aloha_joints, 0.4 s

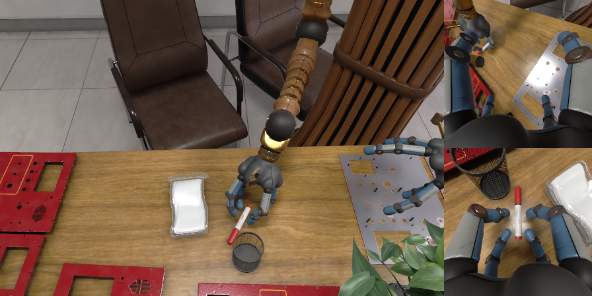R joints 7 -4 -30 96 -9 -55 146, 645 -18 34, 61 15 -78, -36 -82 -44, 54, tips 0 -37 179, 37 0 179, 0 37 179, -37 0 179. L joints 10 -28 21 134 55 -101 12, 354 233 185, 30 -62 -72, -90 -44 0, 195, tips 0 110 179, 110 0 179, 0 -110 179, -110 0 179. Torso joints 494. Camera 988 205 924, -43 -40 -81, -68 73 0
[0.166, -0.493, 0.370, 2.332, 0.965, -1.771, 0.213, 1.00, 0.000, 0.110, 0.179, 0.110, 0.000, 0.179, 0.000, -0.110, 0.179, -0.110, 0.000, 0.179, 0.122, -0.064, -0.522, 1.680, -0.157, -0.955, 2.544, 0.28, 0.000, -0.037, 0.179, 0.037, 0.000, 0.179, 0.000, 0.037, 0.179, -0.037, 0.000, 0.179, 0.494]

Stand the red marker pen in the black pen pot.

[0.166, -0.492, 0.370, 2.332, 0.965, -1.772, 0.213, 1.00, 0.000, 0.110, 0.179, 0.110, 0.000, 0.179, 0.000, -0.110, 0.179, -0.110, 0.000, 0.179, 0.123, -0.072, -0.519, 1.661, -0.160, -0.929, 2.543, 0.13, 0.000, -0.023, 0.179, 0.025, 0.000, 0.179, 0.000, 0.024, 0.178, -0.024, 0.000, 0.178, 0.494]
